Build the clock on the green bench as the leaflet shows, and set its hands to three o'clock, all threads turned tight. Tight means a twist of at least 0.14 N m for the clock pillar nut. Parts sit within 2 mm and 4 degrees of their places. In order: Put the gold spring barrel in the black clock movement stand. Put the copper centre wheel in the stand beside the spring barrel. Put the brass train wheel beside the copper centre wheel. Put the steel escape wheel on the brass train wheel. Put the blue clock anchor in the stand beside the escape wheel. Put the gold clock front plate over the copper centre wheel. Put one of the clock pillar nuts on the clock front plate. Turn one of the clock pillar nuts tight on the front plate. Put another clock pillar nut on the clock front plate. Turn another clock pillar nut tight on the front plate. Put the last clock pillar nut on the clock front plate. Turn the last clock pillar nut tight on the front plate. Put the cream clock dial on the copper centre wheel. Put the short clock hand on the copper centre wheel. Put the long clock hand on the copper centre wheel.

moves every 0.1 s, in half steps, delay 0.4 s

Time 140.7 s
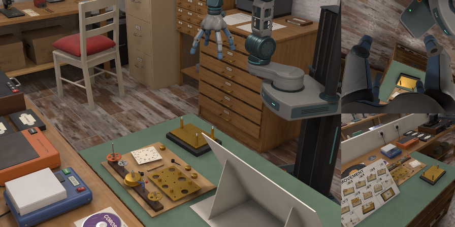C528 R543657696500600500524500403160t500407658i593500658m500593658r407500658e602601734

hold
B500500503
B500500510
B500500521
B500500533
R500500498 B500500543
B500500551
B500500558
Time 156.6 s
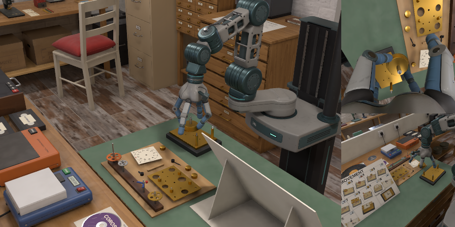C528 R517692592492599486409499541047t500467657i597500655m500534657r403500656e575601643

hold
R500498500502500498500
hold
hold
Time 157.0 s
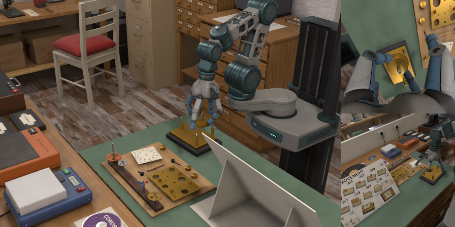C528 R527694601492599486410499544047t500467657i597500655m500534657r403500655e584603652

R491520511502500502500
R484542519504500502500
R486558517e458488498
R495558508e445488509
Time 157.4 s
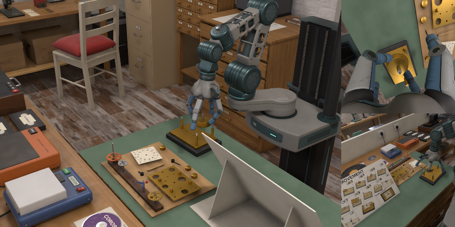C528 R527694602493599487410499544047t500467657i597500655m500534657r403500655e584603652

R500548504e453492508
R502532500t500511497m500480492e468494501
R502522500e480496500
R500516502e486498499
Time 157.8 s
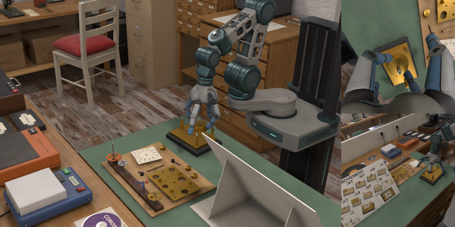C528 R525701604492599489410498544047t500467657i597500655m500534657r403500655e579602651

R500514500e490500497
R500508498e492500497
R502504500
hold
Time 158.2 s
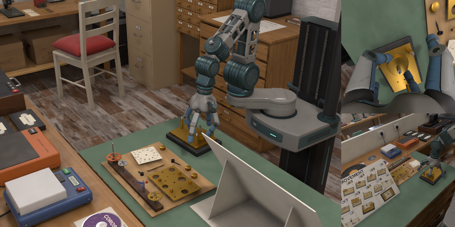C528 R525709605492599489410498545047t500467657i597500655m500534657r403500655e571601651

R500500500
hold
hold
R500502500
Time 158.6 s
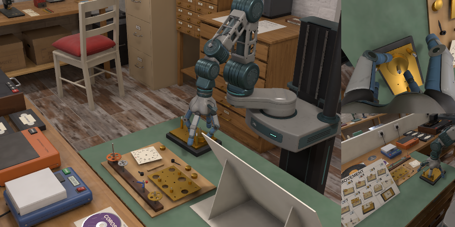C528 R525711605492599489410498545047t500467657i597500655m500533657r403500655e570601651

R500504500
R500504500
R500502500t500509497m500485495
Rt500503499m500495498
Rt500499500m500501500
